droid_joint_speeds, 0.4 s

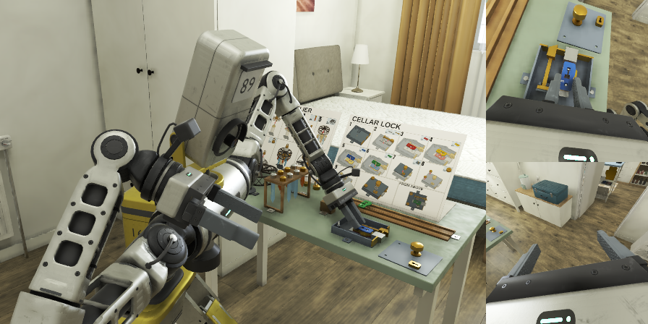R joints 48 88 39 139 -70 100 33, 252 -294 371, 90 13 -42, 24 -95 22, 110. L joints -2 132 -45 124 -121 -16 42, 371 409 38, 64 -26 -72, -37 -93 0, 23. Torso joints 233. Base. Camera 409 -784 652, -31 89 -34, 95 33 0

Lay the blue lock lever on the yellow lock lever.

[0.00, 0.00, 0.00, 0.00, 0.00, -0.01, 0.00, 0.00, 0.01, -0.09, 0.00, -0.02, 0.01, 0.05, -0.06, 0.86, 0.000, 0.000, 0.000, 0.000]
